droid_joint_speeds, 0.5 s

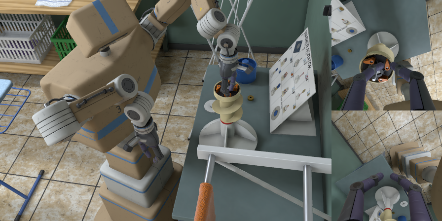R joints 144 28 -111 124 -68 41 21, 300 -201 346, 0 0 -100, -96 27 0, 14, tips 0 -15 146, 0 15 147. L joints 142 10 -129 92 -60 49 -103, 408 170 355, 0 0 -100, -1 -100 0, 13, tips 0 16 146, 0 -14 147. Torso joints 493. Base. Camera 814 -750 1325, -42 55 -72, 86 50 -13

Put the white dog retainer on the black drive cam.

[-0.01, 0.00, 0.00, 0.00, 0.00, -0.01, 0.00, 0.89, 0.000, 0.000, 0.000, 0.000, 0.000, 0.000, 0.33, 0.51, 0.13, 0.49, -0.33, -0.06, -0.13, 0.66, 0.000, 0.028, 0.000, 0.000, -0.031, -0.002, 0.002, 0.000, 0.000, 0.000]
